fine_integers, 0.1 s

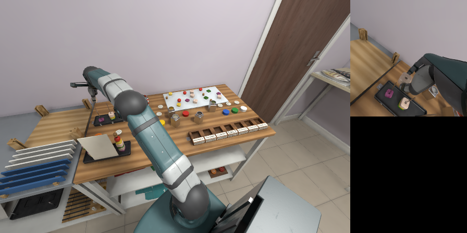R 813 51 1043, 9 26 -96, 95 -32 0, 15, tips 15 25 124, 15 66 125, 7 44 63. Base. Head -42 44. Camera 2 118 1521, 54 -48 -69, -67 -74 0
81324,5143,104258,-24001,-17293,-3374,1517,1503,2488,12418,1495,6581,12503,675,4431,6296,0,0,0,-7308,7673

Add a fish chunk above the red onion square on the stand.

81670,6591,103745,-23836,-17492,-3350,56,1532,3259,12203,1611,5757,12311,676,4433,6286,-2,0,1,-7308,7673
